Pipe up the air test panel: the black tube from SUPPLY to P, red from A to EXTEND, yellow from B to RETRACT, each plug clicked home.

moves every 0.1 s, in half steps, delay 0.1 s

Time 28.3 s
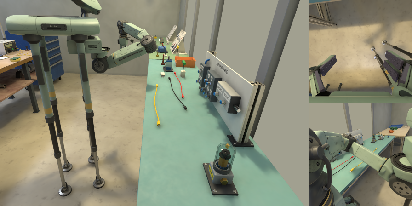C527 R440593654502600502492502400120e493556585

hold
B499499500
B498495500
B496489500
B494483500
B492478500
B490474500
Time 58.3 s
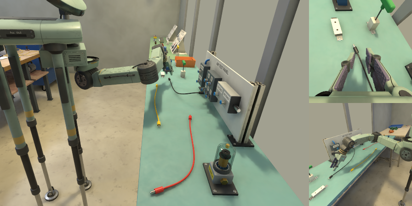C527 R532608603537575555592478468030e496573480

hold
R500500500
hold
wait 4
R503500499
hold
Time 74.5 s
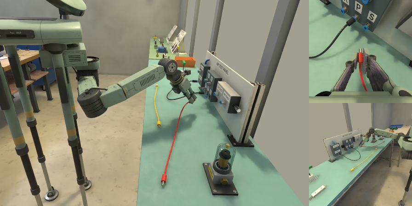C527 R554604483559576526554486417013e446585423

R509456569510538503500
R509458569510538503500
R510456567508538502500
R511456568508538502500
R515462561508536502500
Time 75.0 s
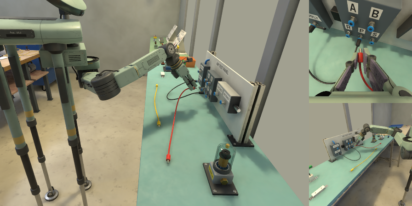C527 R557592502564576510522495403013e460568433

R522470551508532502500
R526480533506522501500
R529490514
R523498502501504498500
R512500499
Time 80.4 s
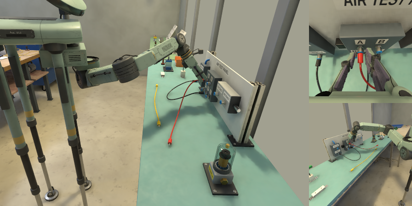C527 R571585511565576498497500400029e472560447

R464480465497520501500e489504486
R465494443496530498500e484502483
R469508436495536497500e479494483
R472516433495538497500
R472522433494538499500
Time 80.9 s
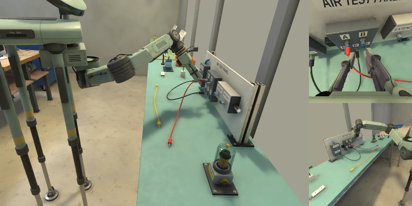C527 R562582499563575481475497403030e467559443

R471524432492540498500
R471522432492540498500
R472520435492538498500
R472520433492538498500
R470520434494538499500
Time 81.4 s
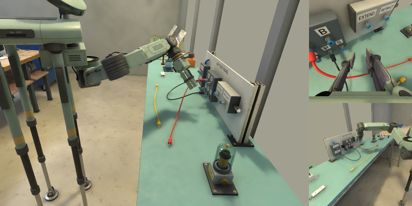C527 R554588481553572455442492419030e463556440

R470520434495538502500
R470522434494540504500
R472522435496540505500
R472522435499538506500e493490501
R470522434501538507500
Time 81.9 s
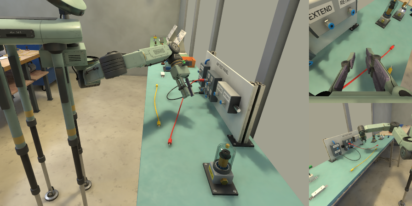C527 R546594463531570436417488445030e461555440

R468520438501538507500
R470520439501540507500
R471520437504540506500
R471522437504538506500
R471522437504538506500
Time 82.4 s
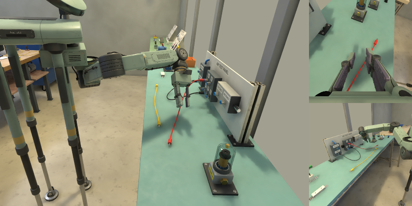C527 R537600446503573432404483478030e460557438

R470520439504538506500e495504496
R468520438505540504500e494494499
R469520436503540504500e496492500
R473520442502532505500e495496497
R477518447501518503500
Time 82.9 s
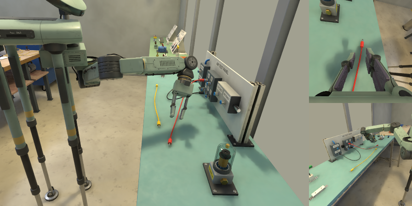C527 R529605429475575438403478513030e458557437

R483512461500506500500
R490506480
hold
hold
hold
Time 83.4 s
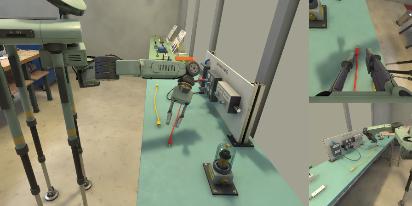C527 R526608422471575440404478518030e456557435

hold
R496518485500498500500
R495536469500494500500
R492546461500494500500
R494542466500494500500
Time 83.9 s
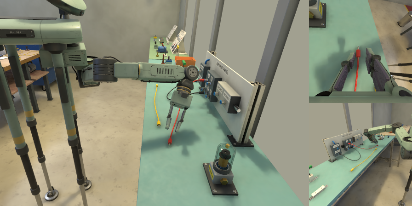C527 R525614417473575439404478515030e454560433

R495534478
R497526488500498500500
R500520496
R499520497
hold
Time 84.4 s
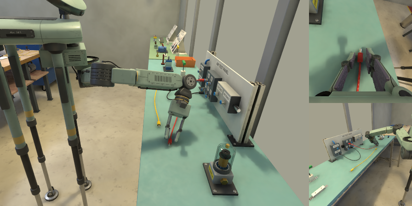C527 R524621413474575439403477513030e453563431

R500504500
hold
hold
hold
R500500500500500500470
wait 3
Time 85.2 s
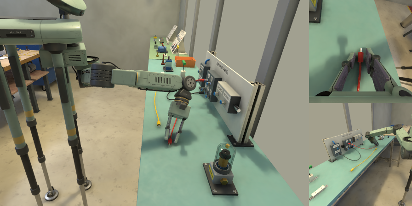C527 R524622413474575439403478513022e453563431

hold
hold
hold
hold
hold
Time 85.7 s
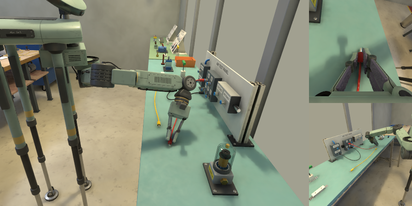C527 R524622413474575439403477513014e453563431

hold
R500494500
R500482500
R505470507500492500500
R516464521499480497500
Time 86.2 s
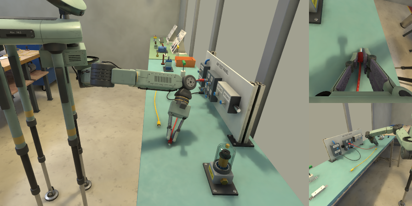C527 R524619414475575439403478512014e452561431

R523464531500470496500
R525468535500466496500e482490496
R527472535500462496500e482498491
R526476537502462496500e481506489
R528474538503462495500e480502490
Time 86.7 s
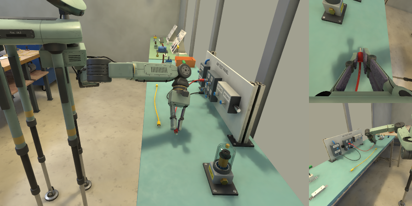C527 R531611422497575434403481483014e448559430

R528476538503462495500
R526476537501462494500
R526476537503460495500
R527474540503460495500
R528476538504462497500e485506490
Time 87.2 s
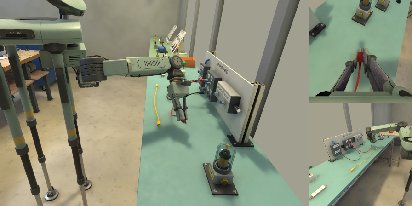C527 R538604433524576440415486449014e442557428

R528476538504462497500e493532483
R528476538504462495500e494538481
R526478537504462495500
R525476539504462495500
R525476539504462497500
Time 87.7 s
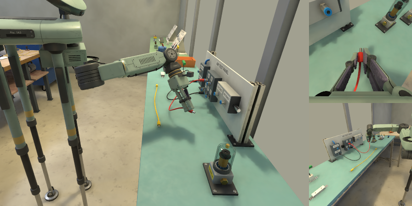C527 R546596444548576457441492420014e440563425

R527476540504460497500
R527476540505460498500
R527476540505462498500
R527476540505462498500
R530476539505462498500
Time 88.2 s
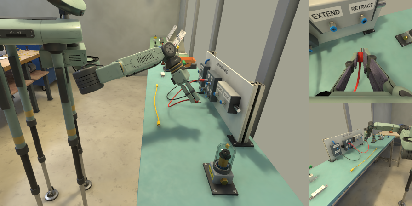C527 R553590454560577477470495405014e441567424

R532480535505462498500
R536482531505462498500
R536488522505470498500
R531496510503486499500
R519498502
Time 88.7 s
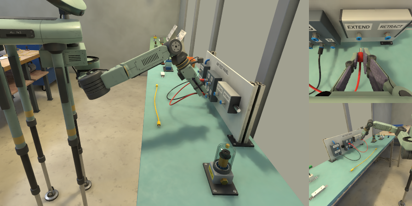C527 R562586462564577501501500400014e447572425

R509498500
R503500499
hold
hold
hold
R513500500
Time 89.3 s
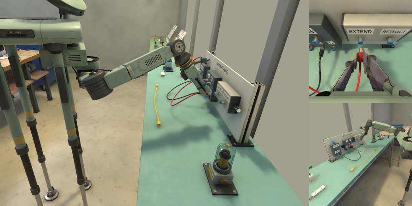C527 R564586462564577501501500400014e448571426

R524500501
R523502502
R517500502
R515500501
R513500500501500498500
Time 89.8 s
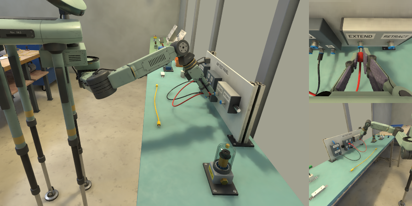C527 R569586462564577501501500400014e453571428

R510502498
hold
hold
R513502502500500496500
R519502502
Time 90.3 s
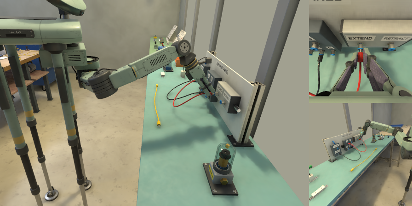C527 R570586462564577501501500400013e453572428

R521504502500500496500
R521504502
R521504502
hold
R519504502499500493500
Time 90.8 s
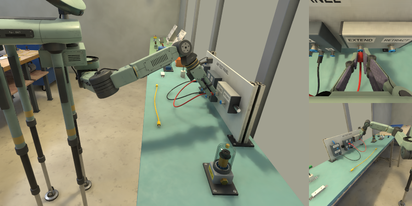C527 R571586462564577501501500400013e454571429

hold
R514504503
hold
R517506502
R521506503501498494500
R527508504
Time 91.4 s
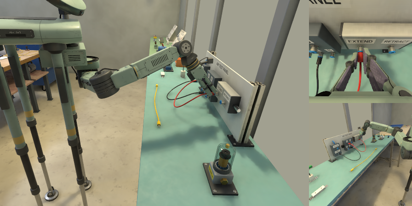C527 R572586462565576500501500400013e455572429

R531508504
R531508504502500492500
R528508502
R519508502500500496500
R511506501499500497500
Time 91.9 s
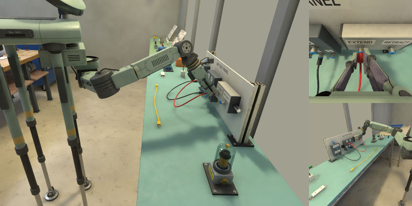C527 R573586462565576501501500400013e455571429

R502506501500500500500
R496504500499500502500
R493504501
hold
hold
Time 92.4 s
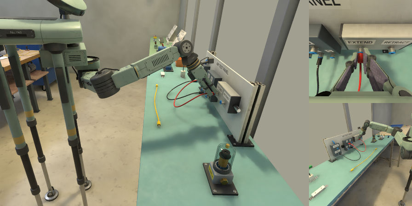C527 R572586462565576500501500400013e454571429

R500498500500500500500
hold
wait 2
R498500499500500500516
hold
hold
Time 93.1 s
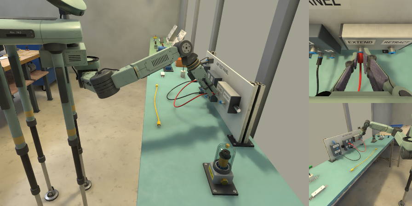C527 R572586462565576500501500400019e454571429

R500500500
hold
hold
R494494499
R482484500501500503500
R459476502498496504500
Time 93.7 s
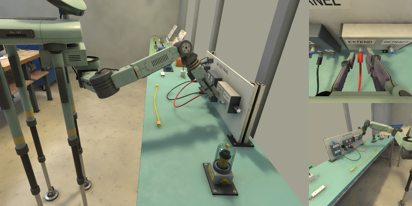C527 R571585462565576500501500400030e453570429

R428476511497486501500
R407488526496478498500
R408504551495472496500
R426518575495468496500
R437526589496468494500
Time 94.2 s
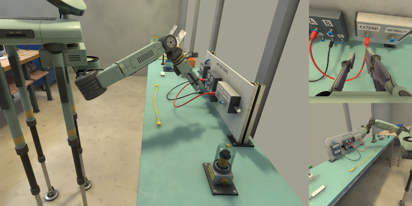C527 R551582470566575509518496402030e439573422

R444528597497466492500
R448526602497466492500
R453528602498468495500
R455528602498468495500
R455528602497466496500
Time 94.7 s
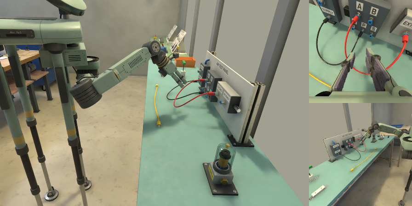C527 R537589496566571526545490411030e439580420

R455528602495466497500
R453528602495468497500
R453528602494470499500
R454526600493470501500
R454526600493468501500
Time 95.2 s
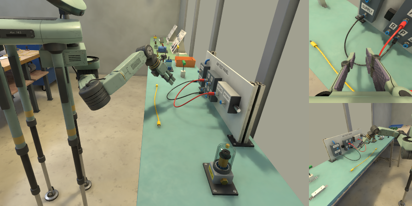C527 R525597524558571540569484429030e450580425

R452528599491468500500
R453528602491470500500
R454526600494470499500
R452526599495470497500
R458524586497476496500
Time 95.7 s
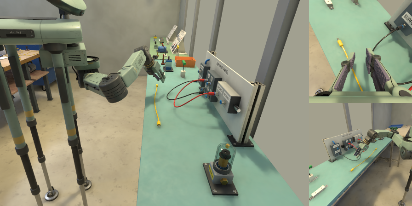C527 R512604552545575549586479453030e467576437

R468518565499486497500
R480510541
R491504518
hold
hold
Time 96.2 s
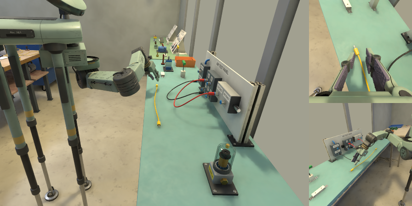C527 R506607564542575552589477461030e474574443

hold
hold
R506518516500498500512
R510536529500496500500
R512544535500496500500
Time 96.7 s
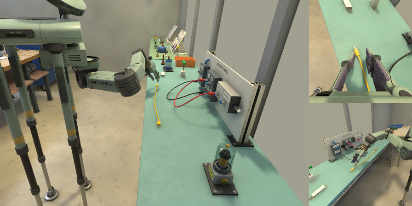C527 R507611568541575553590477462033e477576445

R511542532500496500500
R507532523
R505526513500498500500
R502522505
R500520500
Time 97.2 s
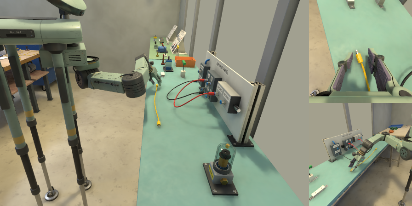C527 R509620573540575554591477464042e481579450

R500512500
R500504500
hold
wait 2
R500500500500500500460
R500500500500500500460
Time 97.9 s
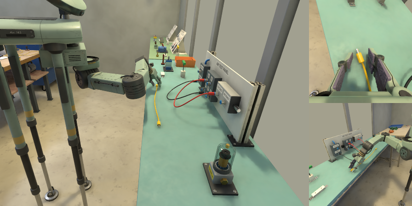C527 R509621573540575554591477464041e482580450

R500500500500500500460
R500500500500500500463
hold
hold
hold
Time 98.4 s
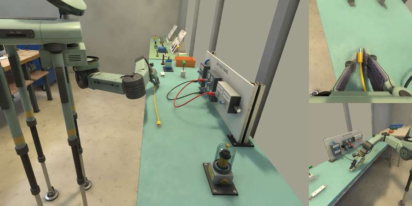C527 R509621573540575554591477464014e482580450

hold
hold
hold
hold
hold
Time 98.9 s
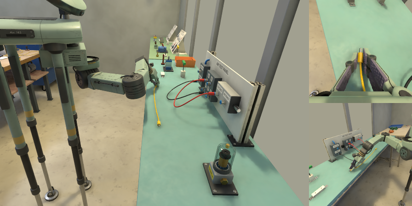C527 R509621573540575554591477464013e482580450

R500494500
R500482500
R509468486500506500500
R523456462501516503500
R538452436502524505500
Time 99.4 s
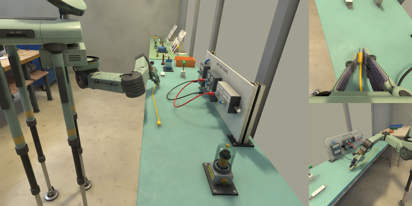C527 R512614568543575551588479457013e479577448

R548452419504532506500
R552454412504538506500
R553454410504540506500
R553454410505538504500
R553456410505538504500
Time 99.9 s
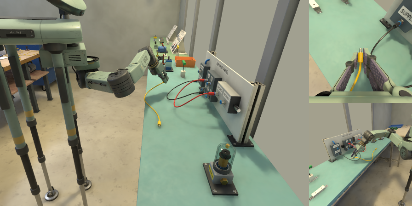C527 R524603546553576539572485432013e467573437

R554456408505540504500
R552456412505538504500
R553456410505538503500
R553456410505538503500
R553456410505538503500
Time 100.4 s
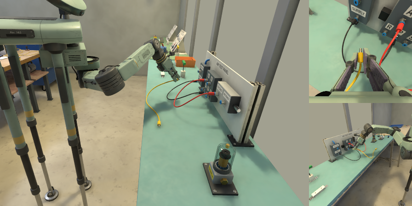C527 R538591521561576523544492410013e458568432

R555456409505540503500
R558466413506538501500
R564480415506538501500
R566498434506536501500
R567516464504530500500
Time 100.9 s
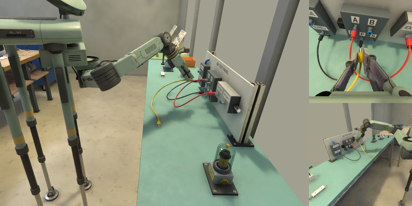C527 R555583498564577505510499400013e456564433

R556520490503518499500
R538512501501508498500
R519502502
R508500502
hold
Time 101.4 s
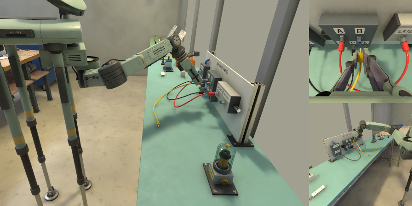C527 R564586496564577501501500400013e461564436

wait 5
R499500502
hold
hold
hold
R513500502500502500500
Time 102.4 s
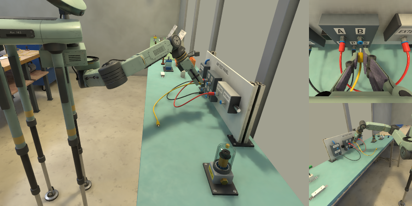C527 R564586497564577501501500400013e461564436

R525500503
R525500503
R518500500
R513500500
R513502500499502497500
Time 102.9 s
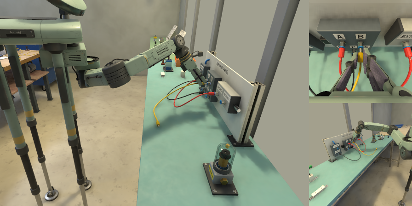C527 R569586497564577500500500400013e465564439

R509500500
hold
R507500499
hold
hold
R512502499502500496500
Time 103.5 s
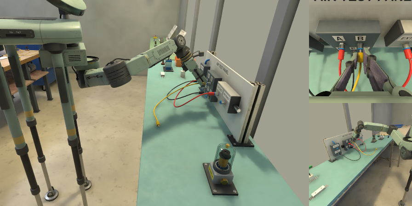C527 R570586497564577499500500400013e466563439

R518502500
R521504499500500496500
R523504498499500493500
hold
hold
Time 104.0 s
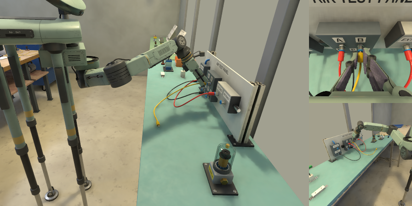C527 R571586497565576500500500400013e466564440

R521504499
R523506498
R528506498501500494500
R532506498
R535508497500500491500
hold
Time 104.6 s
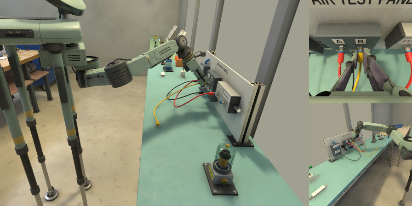C527 R572586497565576500500500400013e467564440

R530508497
R523506498501502494500
R514506498502502496500
R506504501501502498500
R500504500500500500500
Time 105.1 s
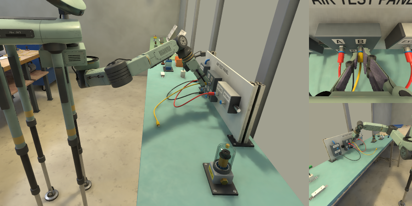C527 R572586497565576500500500400013e467564440

R497502501
hold
hold
R500500500
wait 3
R498500499500500500516
